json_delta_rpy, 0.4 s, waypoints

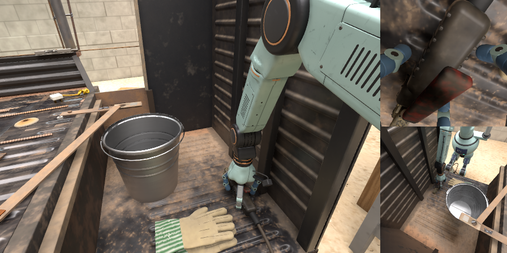R 504 -52 31, -1 0 -100, 4 100 0, 84, tips 0 -50 147, 43 25 146, -43 25 146. Camera 59 235 593, 85 -22 -47, -28 -96 -5

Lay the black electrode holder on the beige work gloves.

{"arm": {"position": {"x": 0.1, "y": 0.0, "z": -5.6}, "grip": 0.38, "thumb": {"thumb_x": 0.0, "thumb_y": 17.2, "thumb_z": 0.1}, "index": {"index_x": -13.7, "index_y": -8.2, "index_z": 0.1}, "middle": {"middle_x": 13.7, "middle_y": -8.2, "middle_z": 0.1}}}
